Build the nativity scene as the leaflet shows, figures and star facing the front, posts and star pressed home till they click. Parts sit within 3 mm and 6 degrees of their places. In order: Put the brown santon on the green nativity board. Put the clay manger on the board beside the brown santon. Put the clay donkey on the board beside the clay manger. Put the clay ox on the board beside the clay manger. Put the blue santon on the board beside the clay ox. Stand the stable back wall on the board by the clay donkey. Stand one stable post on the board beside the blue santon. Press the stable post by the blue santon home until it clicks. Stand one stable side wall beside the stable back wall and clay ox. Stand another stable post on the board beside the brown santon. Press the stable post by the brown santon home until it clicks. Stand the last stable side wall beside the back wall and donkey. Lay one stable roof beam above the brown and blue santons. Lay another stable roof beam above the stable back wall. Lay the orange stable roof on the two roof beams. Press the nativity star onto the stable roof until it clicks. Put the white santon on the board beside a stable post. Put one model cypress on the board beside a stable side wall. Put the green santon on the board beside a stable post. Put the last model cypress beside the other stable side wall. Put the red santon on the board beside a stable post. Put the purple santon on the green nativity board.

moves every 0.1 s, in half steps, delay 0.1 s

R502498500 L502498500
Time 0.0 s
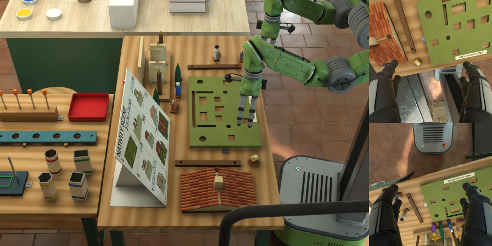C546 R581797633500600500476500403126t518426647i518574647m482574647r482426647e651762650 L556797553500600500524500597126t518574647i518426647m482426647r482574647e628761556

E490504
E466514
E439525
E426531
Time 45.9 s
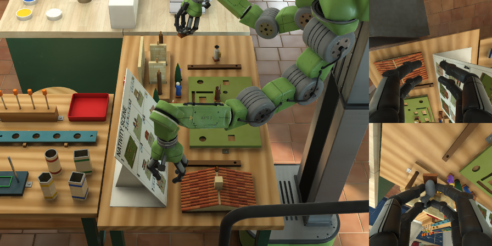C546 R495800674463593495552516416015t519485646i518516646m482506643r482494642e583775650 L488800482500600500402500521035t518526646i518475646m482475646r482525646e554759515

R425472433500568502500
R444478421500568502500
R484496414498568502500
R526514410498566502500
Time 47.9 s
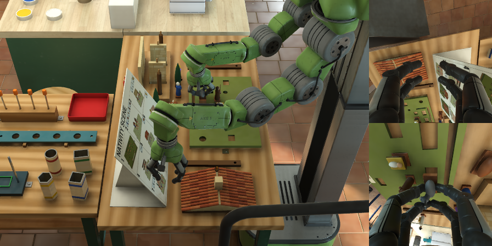C546 R518831614516593535401515504015t519485646i518516646m482506643r482494642e578779627 L487800482500600500402500521035t518526646i518475646m482475646r482525646e554759515

hold
R502498504498500500500
hold
hold
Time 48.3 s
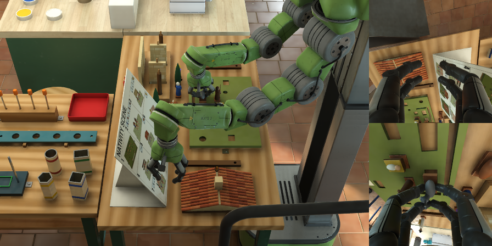C546 R518832614515593534401514504015t519485646i518516646m482506643r482494642e578780627 L488800482500600500402499521035t518526646i518475646m482475646r482525646e554759515

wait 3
R502498502
hold
hold
R502498500510500500500
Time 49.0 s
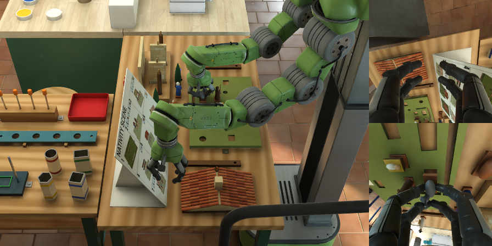C546 R518832614515593534401514504015t519485646i518516646m482506643r482494642e578780627 L488800482500600500402500521035t518526646i518475646m482475646r482525646e554759515

R504500498518500498500
R504502496514500498500e490482486 Le498502500
hold
R502502502
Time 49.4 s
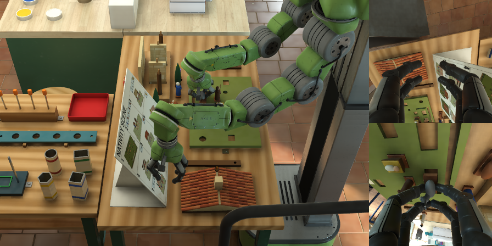C546 R518832614516589542401515506015t519485646i518516646m482506643r482494642e577778625 L487800481500600500402499521035t518526646i518475646m482475646r482525646e554759515

hold
hold
hold
hold
R504502500500498502500
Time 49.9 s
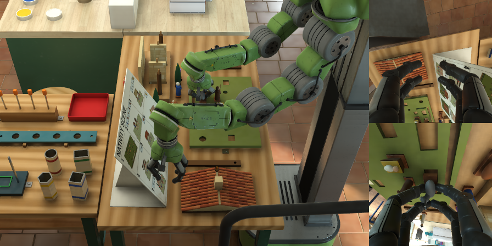C546 R518833614516589542401515506015t519485646i518516646m482506643r482494642e577778625 L487800482500600500402500521035t518526646i518475646m482475646r482525646e554759515

R504506500500496504500
R504508500
R502510500
R500512502
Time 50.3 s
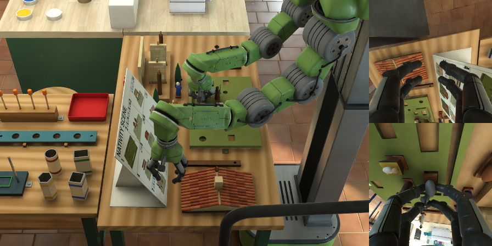C546 R519834614514590542401513504015t519485646i518516646m482506643r482494642e578779625 L487800482500600500402500521035t518526646i518475646m482475646r482525646e554759515

R502512502
R502512502
R502510502
R504510502
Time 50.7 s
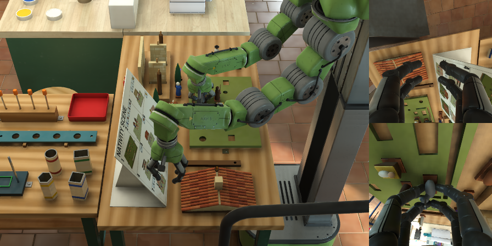C546 R518836613514590542401513504015t519484646i518515645m482506643r482494642e578781625 L487800482500600500402500521035t518526646i518475646m482475646r482525646e554759515

hold
hold
hold
R504504502t500509497i500486494m500494497r500506497
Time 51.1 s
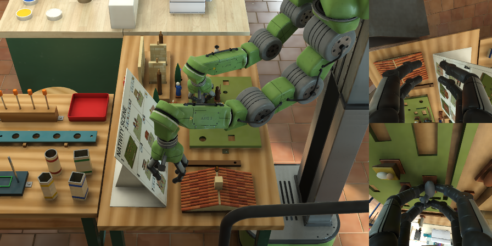C546 R518837613513590542401513504015t518484646i518515645m482506643r482494642e578781625 L488800482500600500402500521035t518526646i518475646m482475646r482525646e554759515

R504502502t500503499i500495498m500498499r500502499
Rt500499500i500501500m500501500r500499500
Ri500501500m500501500r500499500
Rt500498500i500502500m500502500r500498500
Rt500498500i500503500m500502500r500498500 L502498506
R502498504t500494500i500507501m500508501r500492501 L503502528
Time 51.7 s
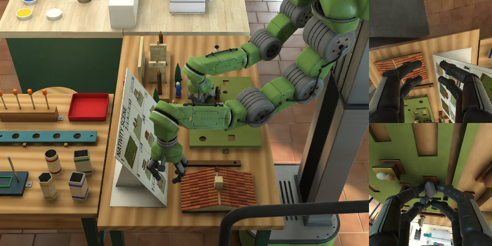C546 R519837613514590542401513504018t518482646i518516645m482508643r482492643e578781625 L487800482500600500402500521035t518526646i518475646m482475646r482525646e554759515

R502494502t500493500i500511501m500513502r500487502 L505506556502500500500
R502472502t500495501i500512502m500514503r500486503 L504510584
R500450502500498500500t500499500i500507501 L504512602504500498500
R496436506498482500500t500500501i500500501m500506502r500494502 L504514610504500498500
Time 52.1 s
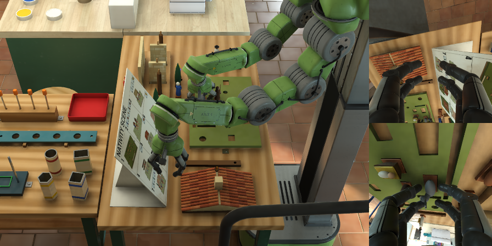C546 R519835613514590542401513504034t518475646i518525646m482519645r482481645e578780625 L488801492499600501402499521035t518526646i518475646m482475646r482525646e556761520

R494438510496464500500 L504516610506500498500
R488450516494448500500 L506516610
R480464520494438500500 L506516608506500498500
R476472524494432500500r500499500 L504516608
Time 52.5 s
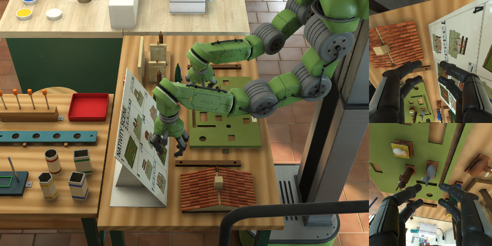C546 R516823615503591541403513480034t518475647i518526647m482524647r482476646e581776627 L489805515500600504402500521035t518526646i518475646m482475646r482525646e560764530

R474474523492432500500 L502516608506500500500
R473474525492432498500 L504516608506500500500
R473474525494432496500 L504514608506500498500
R476474524494434496500 L504516608
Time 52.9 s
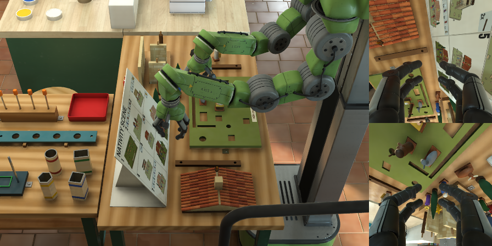C546 R510817620485593533425511435034t518475647i518525647m482524647r482475646e587778631 L489808538501600507402499521035t518526646i518475646m482475646r482525646e563766538

R474472523494434496500 L504516608504502500500
R474472523494432496500 L504516608506502500500
R473472525496432494500 L504514606506500500500
R472472523496432494500 L504516608506500498500e491508536
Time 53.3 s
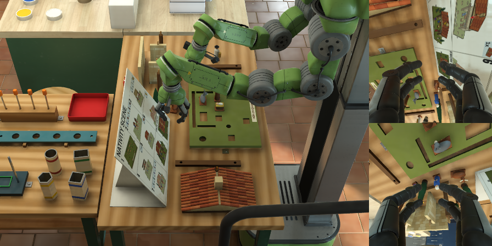C546 R504812624476595518466509407034t518475647i518525647m482524647r482475646e589778635 L490812561502600509402500521035t518526646i518475646m482475646r482525646e564766546

R472474523496432492500 L504516608506500498500
R472474523498432492500 L504516606506500500500
R472470523500432494500 L504514604506500500500
R474472523500432494500 L504516598
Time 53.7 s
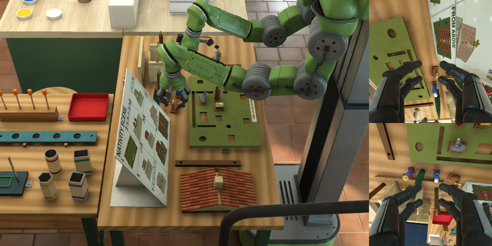C546 R497806629476597503515507401034t518475647i518525647m482524647r482475646e584774637 L491816584503599513402500521035t518526646i518475646m482475646r482525646e562767554

R473474525500432492500 L504518590504500500500
R479480532502432492500 L505520574506500500500
R485484538504432494500 L503524558
R493490542504432494500 L503530540
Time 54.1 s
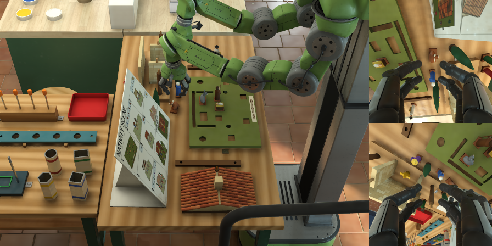C546 R492802635483598492561505421034t518475647i518525647m482524647r482475646e575767640 L491820603504599515402501521035t518526646i518475646m482475646r482525646e559766562

R497496542504432494500 L504530524
R499498542506432496500 L504518510
R501498542506432496500e484450514 Le500504500
R501498542508432496500e482452514 L502500498e500504500
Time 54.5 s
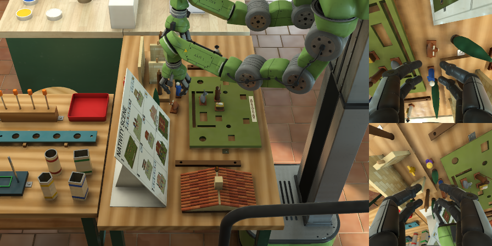C546 R491801644492599489592503460034t518475647i518525647m482524647r482475646e570760643 L492826610504599516402501521035t518526646i518475646m482475646r482525646e558767565

R501496544508432498500e488478506 Le498500498
R501498542508432498500
R499498542508432500500
R499498542508432500500
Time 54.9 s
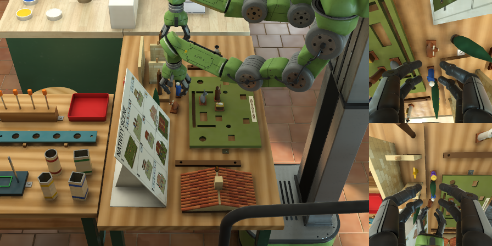C546 R491801653499600491600502510034t518475647i518525647m482524647r482475646e566753646 L492826610504599516402500521035t518526646i518475646m482475646r482525646e558768565

R501498542508434502500
R501498540508436502500
R501496536508442502500e494500508
R501496530506454502500e494506508
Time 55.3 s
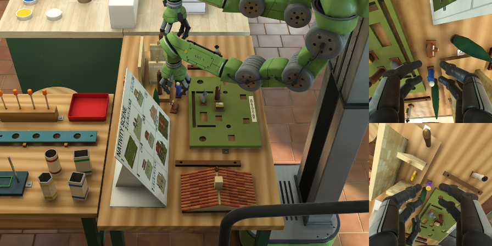C546 R491801663502600497583500555034t518475647i518525647m482524647r482475646e565749649 L492826610504599516402500521035t518526646i518475646m482475646r482525646e558768565

R504500522504468502500 L502498498
R502496510502484502500
hold
R502498498
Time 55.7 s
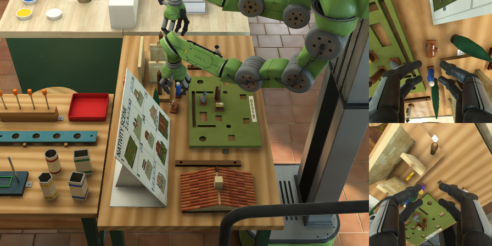C546 R490801668501600500567500574034t518475647i518525647m482524647r482475646e565749650 L492826610504599516402500521035t518526646i518475646m482475646r482525646e558768565

hold
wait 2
R502498496 L500498498
R504498494 L500498496
hold
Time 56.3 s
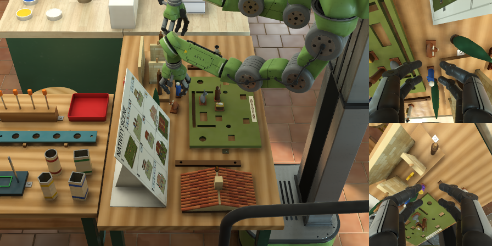C546 R490801668501600500567500574034t518475647i518525647m482524647r482475646e565749650 L491826610504599516402500521035t518526646i518475646m482475646r482525646e558768565

hold
R502498498
hold
L502508498502500500500
L502524498
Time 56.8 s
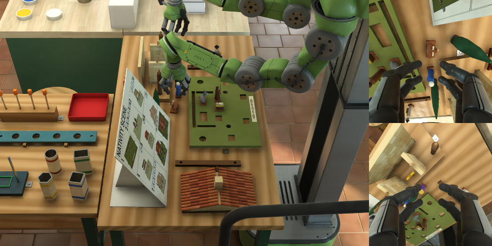C546 R491801668501600500567500574034t518475647i518525647m482524647r482475646e565750650 L491826610504599516402500521035t518526646i518475646m482475646r482525646e558768565

L504542498
L504554498
L502552498
L502542498
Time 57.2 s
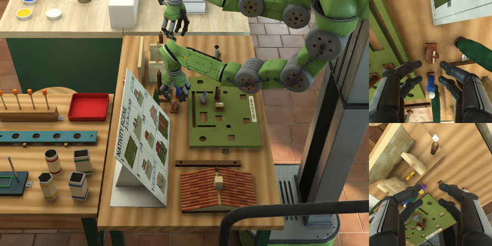C546 R491801668501600500567500574034t518475647i518525647m482524647r482475646e565750650 L492836610505598517402501522035t518526646i518475646m482475646r482525646e558770565

L502530498t500495500i500505500m500505500r500495500
L504518498t500489500i500511500m500511500r500489500
L502506498t500491500i500508500m500508500r500492500
L502502498t500496499i500506499m500506499r500494499
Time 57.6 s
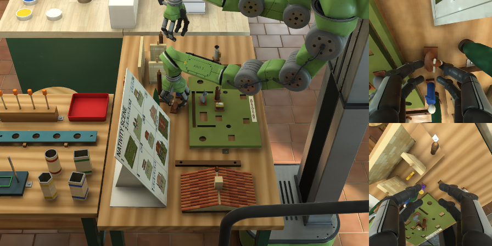C546 R490801668501600500567500574034t518475647i518525647m482524647r482475646e565750650 L491841610504598517402500522022t518518647i518481647m482481647r482519647e558772565

Lt500492497i500513496m500512496r500488496
Li500514495m500513495r500487495
Lt500494497i500510496m500507497r500493497
Lt500493498i500510497m500503499r500497499
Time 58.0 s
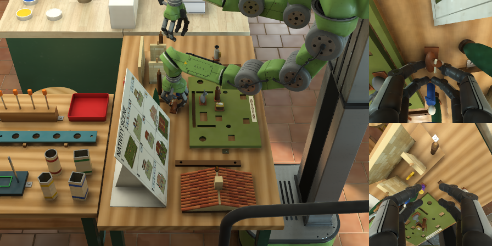C546 R491801668501600500567500574034t518475647i518525647m482524647r482475646e565750650 L491842610504598517402500521016t518516646i518484646m482493643r482507643e558772565

Lt500492498
L504490498500492502500i500511496m500502499r500498499
L506474496500474500500t500491497i500513496m500503499r500497499
L508464494502456500500i500513495m500504499r500496499
L510464492502442500500t500490496i500515494m500505498r500495498
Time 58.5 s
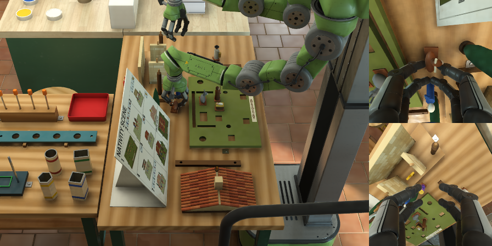C546 R490801668501600500567500574034t518475647i518525647m482524647r482475646e565750650 L492840610502598517401500513016t518516646i518484646m482493643r482507643e560773564

L514470488500432500500t500489496i500516494m500506498r500494498
L514472486500430500500t500487495i500518493m500508497r500492497
L518476484500430500500t500486494i500520492m500509496r500491496
L520478482500430498500
